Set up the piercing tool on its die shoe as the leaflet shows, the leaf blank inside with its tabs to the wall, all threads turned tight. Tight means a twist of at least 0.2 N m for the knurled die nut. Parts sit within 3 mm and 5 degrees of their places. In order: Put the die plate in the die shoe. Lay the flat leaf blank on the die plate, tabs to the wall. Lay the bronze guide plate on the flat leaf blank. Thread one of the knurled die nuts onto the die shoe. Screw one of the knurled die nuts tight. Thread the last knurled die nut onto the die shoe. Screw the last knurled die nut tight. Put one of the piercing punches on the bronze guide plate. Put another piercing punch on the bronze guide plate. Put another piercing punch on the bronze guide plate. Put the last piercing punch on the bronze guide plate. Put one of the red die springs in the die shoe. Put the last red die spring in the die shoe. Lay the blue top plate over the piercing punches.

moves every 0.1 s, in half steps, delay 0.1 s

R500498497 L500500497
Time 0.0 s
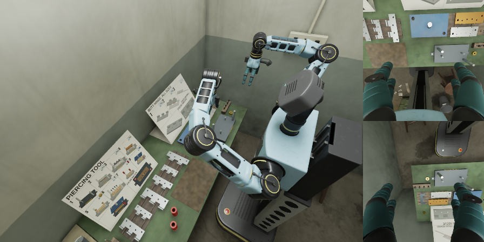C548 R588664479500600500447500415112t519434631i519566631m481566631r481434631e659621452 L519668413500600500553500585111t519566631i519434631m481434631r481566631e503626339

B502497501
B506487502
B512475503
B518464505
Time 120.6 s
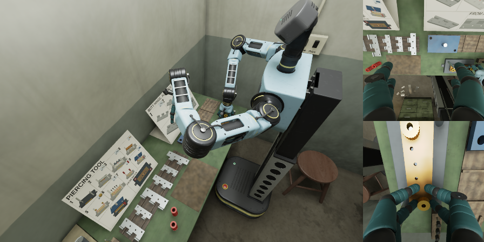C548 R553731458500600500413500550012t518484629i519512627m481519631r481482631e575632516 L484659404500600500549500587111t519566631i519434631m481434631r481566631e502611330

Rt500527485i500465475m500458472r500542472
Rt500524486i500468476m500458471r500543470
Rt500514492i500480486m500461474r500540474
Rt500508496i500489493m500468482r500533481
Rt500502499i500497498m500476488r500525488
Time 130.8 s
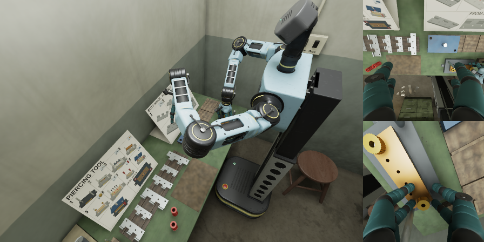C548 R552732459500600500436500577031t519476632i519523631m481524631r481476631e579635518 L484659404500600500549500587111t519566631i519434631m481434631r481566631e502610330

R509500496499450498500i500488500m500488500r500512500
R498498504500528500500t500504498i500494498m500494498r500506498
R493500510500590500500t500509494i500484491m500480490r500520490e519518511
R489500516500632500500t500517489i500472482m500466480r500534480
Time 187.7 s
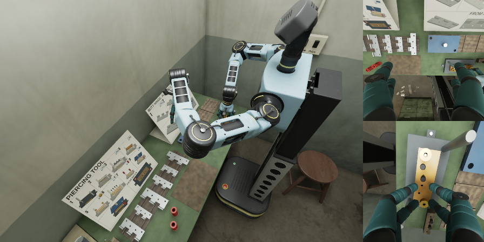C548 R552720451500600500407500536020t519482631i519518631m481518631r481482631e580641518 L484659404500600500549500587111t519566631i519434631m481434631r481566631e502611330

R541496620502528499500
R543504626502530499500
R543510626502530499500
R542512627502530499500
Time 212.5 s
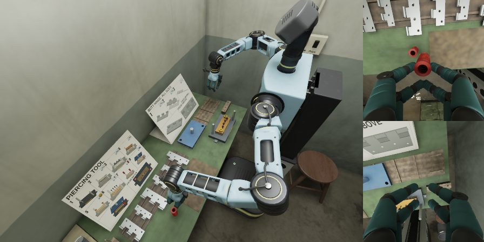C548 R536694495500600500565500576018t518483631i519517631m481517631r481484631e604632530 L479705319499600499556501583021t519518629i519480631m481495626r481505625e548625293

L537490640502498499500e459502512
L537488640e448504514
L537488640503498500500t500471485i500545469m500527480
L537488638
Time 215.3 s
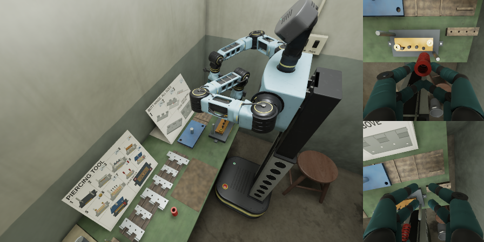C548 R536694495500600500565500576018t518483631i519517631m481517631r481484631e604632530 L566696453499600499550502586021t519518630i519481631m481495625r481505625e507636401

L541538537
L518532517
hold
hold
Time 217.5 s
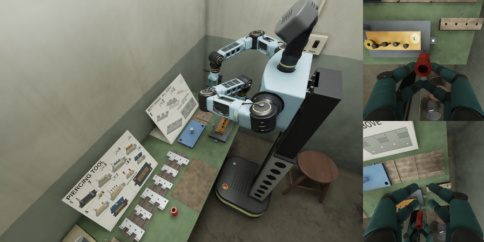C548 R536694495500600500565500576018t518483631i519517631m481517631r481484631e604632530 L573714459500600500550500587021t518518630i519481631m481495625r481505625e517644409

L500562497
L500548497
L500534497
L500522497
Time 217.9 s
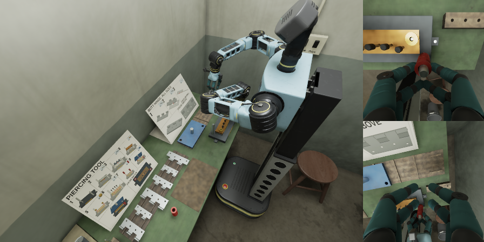C548 R536694495500600500565500576018t518483631i519517631m481517631r481484631e604632530 L573726459500600500550500587021t518518630i519481631m481495625r481505625e519649409

hold
hold
hold
Lt500477490i501536478m500522486r500479486
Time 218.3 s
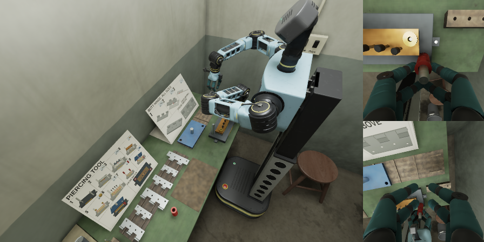C548 R536694495500600500565500576018t518483631i519517631m481517631r481484631e604632530 L573728459500600500550500587021t518518630i519481631m481495626r481505625e520650409

Lt500492497i500514495m500508496r500492496
Lt500501500i500499500m500499500r500501500
Lt500503500i500497500m500497500r500503500
Lt500504500i500495500m500495500r500504500
Lt500509500i500491500m500486503r500515503
Lt500510500i500493500m500484504r500517504
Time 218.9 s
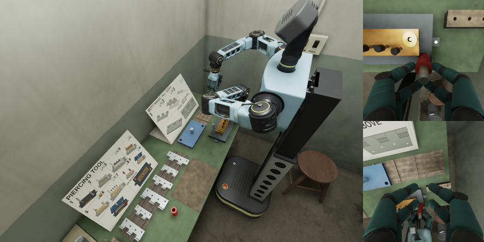C548 R536694495500600500565500576018t518483631i519517631m481517631r481484631e604632530 L573728459500600500550500587029t518523630i519477631m481491626r481508626e520650409

Lt500505500i500496500m500485504r500516504
Lt500500501m500490502
Lm500494501r500506501
L500498497m500496501r500503501
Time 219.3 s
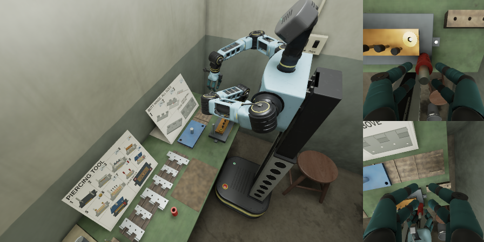C548 R536694495500600500565500576018t518483631i519517631m481517631r481484631e604632530 L573728459500600500550500587041t518529631i519472631m481475630r481525630e520650409

L500488497r500502501
L500472497
L500446497r500501500
L500426497
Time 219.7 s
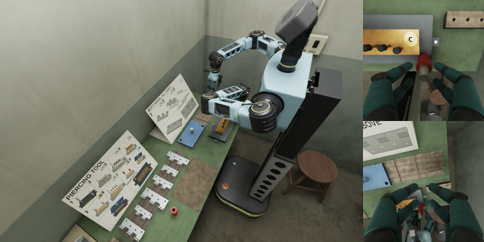C548 R536694495500600500565500576018t518483631i519517631m481517631r481484631e604632530 L573726459500600500550499587040t518528631i519472631m481472631r481528631e520649409

L494424489
L483436478500502500500t500502500i500498500m500498500r500502500
L461456452498508501500
L438472429498512501500
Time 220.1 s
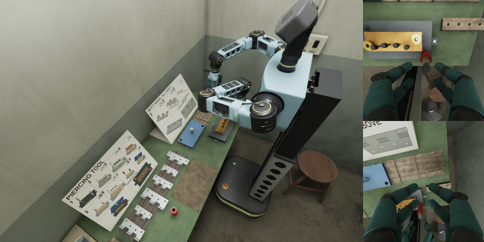C548 R536694495500600500565500576018t518483631i519517631m481517631r481484631e604632530 L571714457500600501550499586041t518529631i519471631m481472631r481529631e516644408

L421486410498514501500
L412496398500516500500
L409502394498516501500
L407504392497516500500
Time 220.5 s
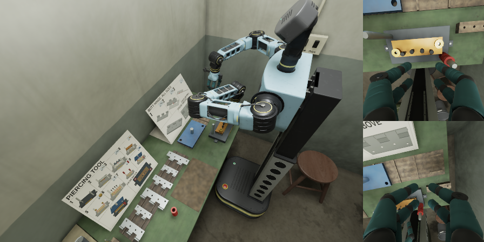C548 R536694495500600500565500576018t518483631i519517631m481517631r481484631e604632530 L558712443500600502557499582044t518530631i519470631m481471631r481529631e505640396

L409506391497516500500
L407504392497516500500
L407504392498518501500
L407504392498518501500
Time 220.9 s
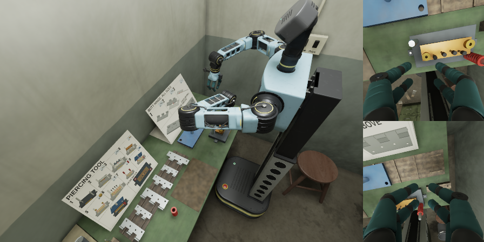C548 R536694495500600500565500576018t518483631i519517631m481517631r481484631e604632530 L543712426500600501564499577044t518530631i519470631m481471631r481529631e495635374

L407506392498518501500
L408506389497516500500
L412506388498516501500
L414506387498516501500
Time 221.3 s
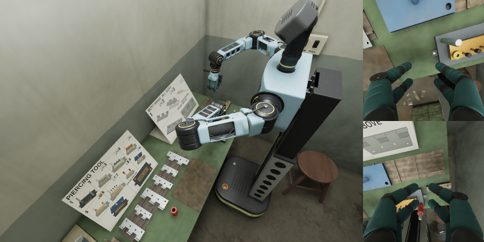C548 R536694495500600500565500576018t518483631i519517631m481517631r481484631e604632530 L527713408500600501572499570044t518530631i519470631m481470631r481529631e494630348

L419506384498516501500e570494348
L420506382498518501500e586504356
L423506380498518501500e597508370
L425506379498518501500
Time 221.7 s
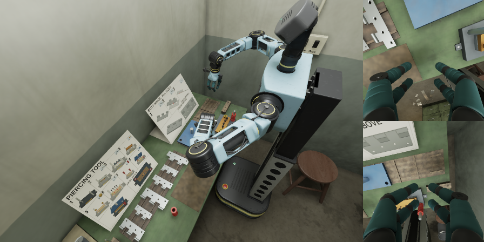C548 R536694495500600500565500576018t518483631i519517631m481517631r481484631e604632530 L513714390500600502578499562044t518530631i519470631m481470631r481529631e505628322

L428506376498516501500
L431504374498516501500
L436504370497516502500
L440506369497518502500
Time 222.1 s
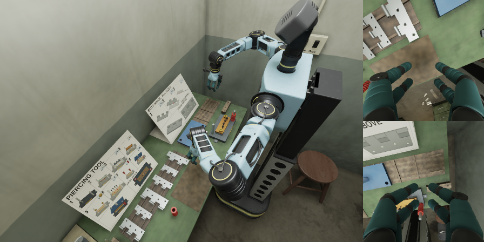C548 R536694495500600500565500576018t518483631i519517631m481517631r481484631e604632530 L501715370500600502584499555044t518530631i519470631m481470631r481529631e522628305

L442506368498518501500
L445506368497518500500e568502471
L445504368497516500500e559506478
L446504370498516501500e543502484
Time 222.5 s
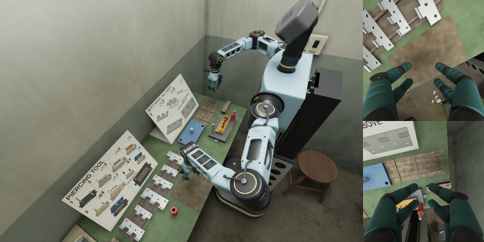C548 R536694495500600500565500576018t518483631i519517631m481517631r481484631e604632530 L491716348500600501589499546044t518530631i519470631m481470631r481529631e536628297

L446504370498516501500e528498491
L446504370498518501500e516498495
L446504370498518501500e504502499
L446506373498518501500e494504502
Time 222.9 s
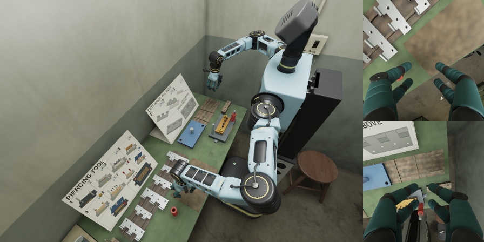C548 R536694495500600500565500576018t518483631i519517631m481517631r481484631e604632530 L482717327501600501593499537044t518530631i519470631m481470631r481529631e543628295

L449510380498516501500e482506506
L454514394497514502500
L468518421497510502500
L480520450
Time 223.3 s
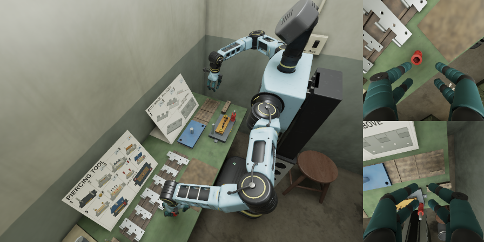C548 R536694495500600500565500576018t518483631i519517631m481517631r481484631e604632530 L473719307501600501596499528044t518530631i519470631m481470631r481529631e541629295

L492514476
hold
hold
L503500500
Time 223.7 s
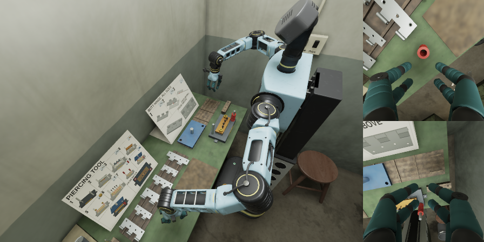C548 R536694495500600500565500576018t518483631i519517631m481517631r481484631e604632530 L471721303500600500596500527044t518530631i519470631m481470631r481529631e538629296

hold
hold
L501506504
L500514510
L498528517500502500500
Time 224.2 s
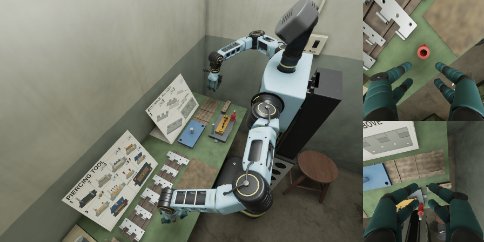C548 R536694495500600500565500576018t518483631i519517631m481517631r481484631e604632530 L471722303500600500596500527044t518530631i519470631m481470631r481529631e538629296

L496538521
L496546518
L499546511
L500540507
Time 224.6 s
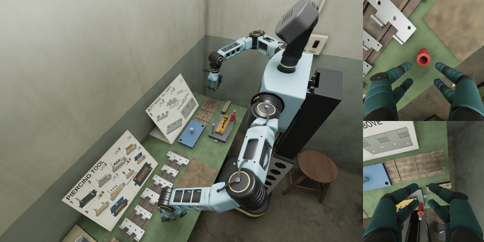C548 R536694495500600500565500576018t518483631i519517631m481517631r481484631e604632530 L471728306501600500597499526044t518530631i519470631m481470631r481529631e533629298

L502532503
L503520500
hold
hold
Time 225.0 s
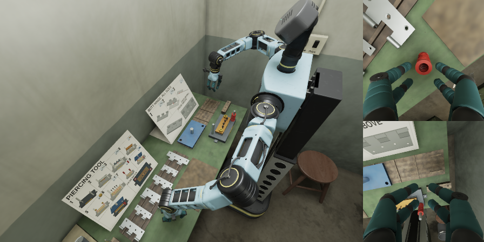C548 R536694495500600500565500576018t518483631i519517631m481517631r481484631e604632530 L470734307500600500597499526044t518530631i519470631m481470631r481529631e528629301

hold
hold
Lt500488500i500511500m500512500r500488500
hold
Lt500487499i500511500m500512500r500488500
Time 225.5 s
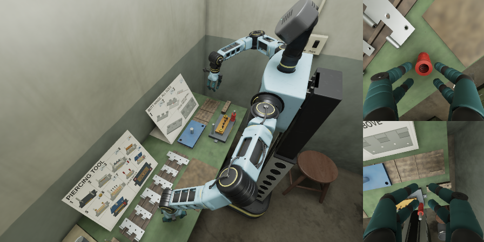C548 R536694495500600500565500576018t518483631i519517631m481517631r481484631e604632530 L470734306500600500597500526034t518525632i519474631m481475631r481525631e528629301

Li500504500m500505500r500495500
Lt500498500i500501500m500501500r500499500
Lt500488495i500519493m500517493r500484493
Lt500477488i500536481m500533481r500468481
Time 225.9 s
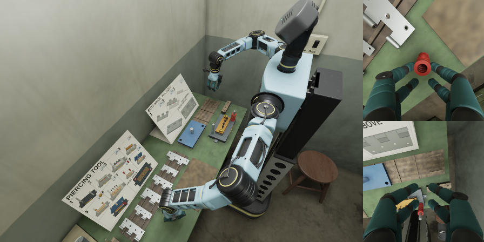C548 R536694495500600500565500576018t518483631i519517631m481517631r481484631e604632530 L470734306500600500597500526025t518519632i519478631m481483631r481517631e528629301

Lt500470483i500544471m500539472r500461473
L504490502t500473485i500543473m500527480r500473481
L504480502t500473486m500526482
L511466517500502500500r500474482
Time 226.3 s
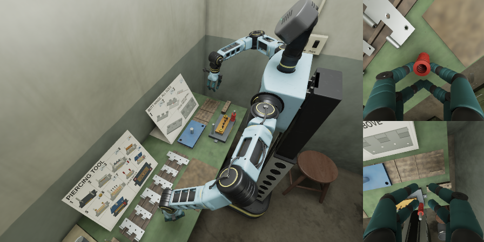C548 R536694495500600500565500576018t518483631i519517631m481517631r481484631e604632530 L470734307500600500597500526020t518516630i519479631m481495626r481505626e528629301

L520456540500506500500
L535452569500512500500
L548452596500516500500t501474487i500542474m500525482r500475483
L556458613500518500500t501475488i500541475m500524483
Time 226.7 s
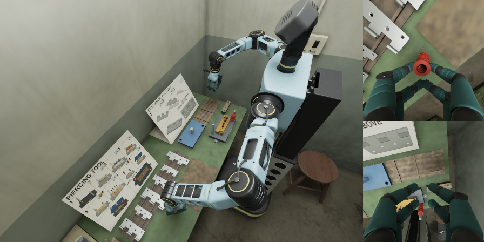C548 R536694495500600500565500576018t518483631i519517631m481517631r481484631e604632530 L474727314500600500598500522020t518516630i519479631m481495626r481505626e534628298

L559462623500520500500i500541476r500476484
L562466627500520500500t500476488i500540476m500524484
L563466628503522500500m500523484r500477484
L564468627502522499500
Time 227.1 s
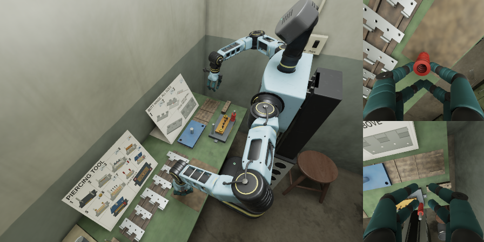C548 R536694495500600500565500576018t518483631i519517631m481517631r481484631e604632530 L483721334500600499599501511020t519516630i519479631m481495626r481505626e537627296

L564466627502522499500t500476489i500539477m500523485r500478485
L564468627502520499500
L564466627502520499500
L564468627502520499500
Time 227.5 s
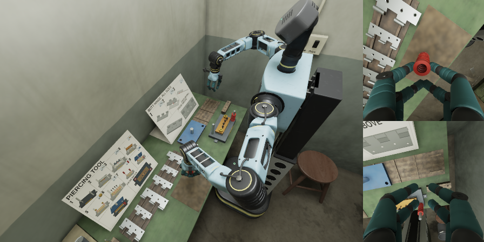C548 R536694495500600500565500576018t518483631i519517631m481517631r481484631e604632530 L493716355499600499600501499021t519516630i519479631m481495626r481505626e533627298

L564468627502520499500t499477489i500539478m500522485r500478486
L564468627502520499500i500538478
L563468625502522499500m500521486r500479487e404504576
L563468625502522499500t500477490
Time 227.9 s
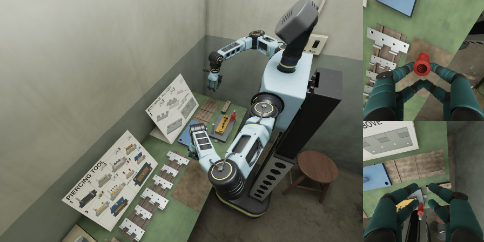C548 R536694495500600500565500576018t518483631i519517631m481517631r481484631e604632530 L503711376500600499599500487021t518516630i519479631m481495626r481505626e521628305

L562468624500522500500
L563466625500520500500
L563466625502520499500
L563468625502520499500t500478490i500537479m500520487r500480487
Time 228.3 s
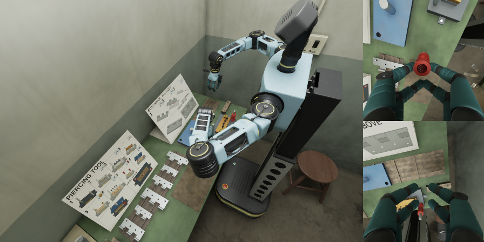C548 R536694495500600500565500576018t518483631i519517631m481517631r481484631e604632530 L513706397499600499597500475021t518516630i519479631m481495626r481505626e505628322

L563470625503520500500i500536481r500480488
L562472621503520500500e461498650
L559478613503520500500t500479491m500519488r500481488e477496644
L547488595502516499500i500535481
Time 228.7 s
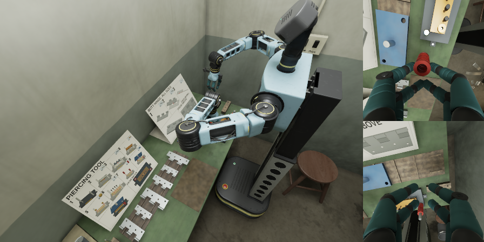C548 R536694495500600500565500576018t518483631i519517631m481517631r481484631e604632530 L523701417499600499593501464021t518516630i519479631m481495626r481505626e495628347

L534502567502512499500r500481489
L521508537t500480491m500518489r500482489
L509508516
hold
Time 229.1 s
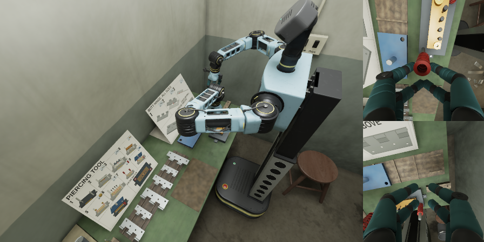C548 R536694495500600500565500576018t518483631i519517631m481517631r481484631e604632530 L529701428499600499591500458021t518517630i519479631m481495626r481505626e493629363

hold
L502498499
hold
L502498499
L499500498502500499500
L496502498
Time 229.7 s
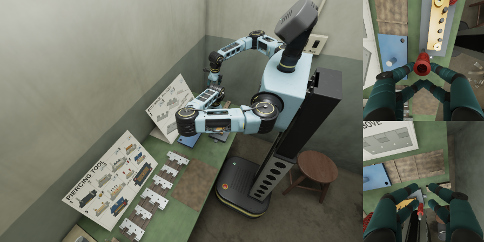C548 R536694495500600500565500576018t518483631i519517631m481517631r481484631e604632530 L529701429499600500591500458021t518517630i519479631m481495627r481505626e493629364

L496508495
L498512497i500536480
L500516497
L502520499
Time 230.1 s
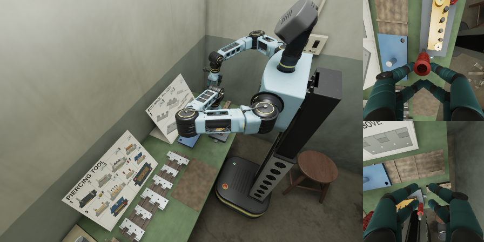C548 R536694495500600500565500576018t518483631i519517631m481517631r481484631e604632530 L528703429500600500591500458021t518517630i519479631m481495627r481505626e493630363

L502526499
L502536499
L503550498
L503564498
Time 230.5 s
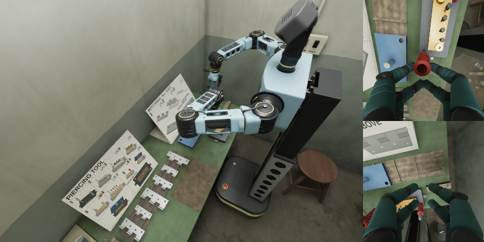C548 R536694495500600500565500576018t518483631i519517631m481517631r481484631e604632530 L528707429500600500591500458021t518517630i519479631m481495627r481505626e493632364

L500574497
L502576499503500500500
L502570499
L502560499t501477490i500536479m500520487r500480487
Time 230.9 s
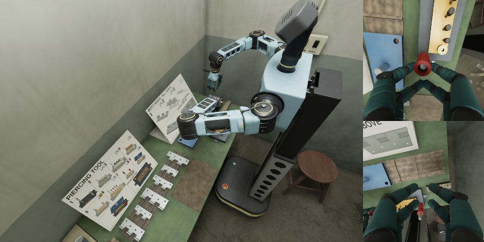C548 R536694495500600500565500576018t518483631i519517631m481517631r481484631e604632530 L528719429500600500591500458021t518517631i519480631m481495627r481505626e494638365

L500544497i500537478m500521486r500479486
L500530497
L502516499
hold
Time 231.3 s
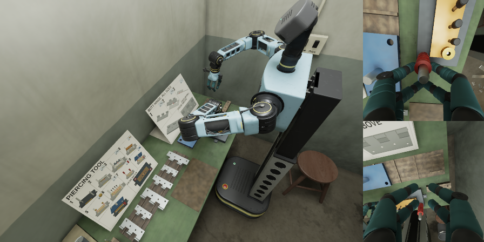C548 R536694495500600500565500576018t518483631i519517631m481517631r481484631e604632530 L528727429500600501591500458021t519518631i519481630m481495626r481505626e496642366

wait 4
L500500497
Li501536479m500521487r500479487
hold
hold
Lt500488496i500520492m500511494r500489494
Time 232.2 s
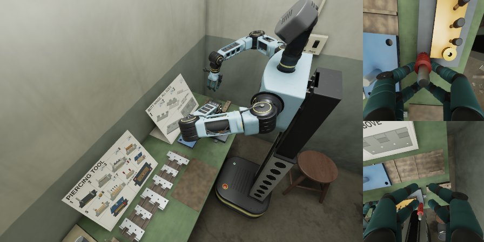C548 R536694495500600500565500576018t518483631i519517631m481517631r481484631e604632530 L528728429500600501591500458021t519518631i519480630m481495627r481505627e496643366

Lt499500500i500501500m500500499r500501500
Lt500502500i500498500m500498500r500502500
Lt500504500i500496500m500496500r500504500
Lt500509500i500490500m500486502r500514502
Lt500510500i500489500m500483503r500516503
L502500499t500506500i500494500m500484503r500516503
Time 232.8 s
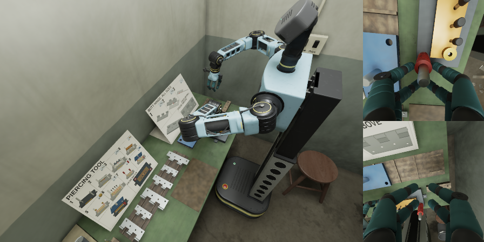C548 R536694495500600500565500576018t518483631i519517631m481517631r481484631e604632530 L528728429500600501591500458034t519525631i519474631m481487628r481513628e496643366

Lt500501500i500500501m500489502r500511502
hold
Li500502500r500504501
L502494499m500498501
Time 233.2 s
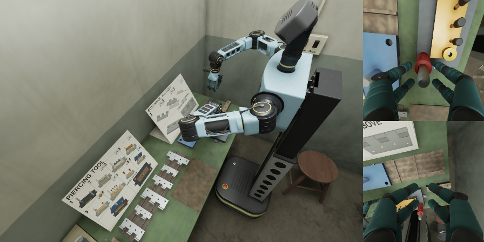C548 R536694495500600500565500576018t518483631i519517631m481517631r481484631e604632530 L528729429500600501591500458040t519528631i519471631m481474630r481526630e496643366

L502482499
L500460497
L502434496
L496420498
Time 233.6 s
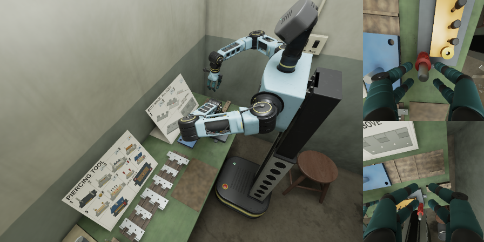C548 R536694495500600500565500576018t518483631i519517631m481517631r481484631e604632530 L528725429500600501591500458039t519528631i519472631m481472631r481528631e495641366

L488416501
L466432506499502498500
L437456513499504498500
L421480518498506501500
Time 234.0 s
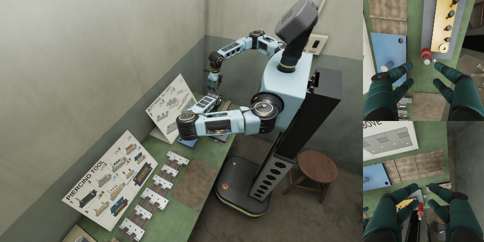C548 R536694495500600500565500576018t518483631i519517631m481517631r481484631e604632530 L525712429500600501590500457039t519528631i519472631m481472631r481528631e494635363

L422496517498506501500
L435504514
L450506510
L450512510501504502500
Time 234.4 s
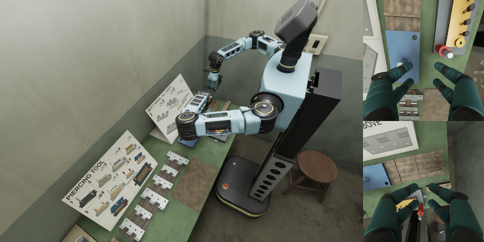C548 R536694495500600500565500576018t518483631i519517631m481517631r481484631e604632530 L513711432500600500589500455039t519528631i519472631m481472631r481528631e493633362

L438522515
L427536516501506502500
L425552517
L437556513501504502500
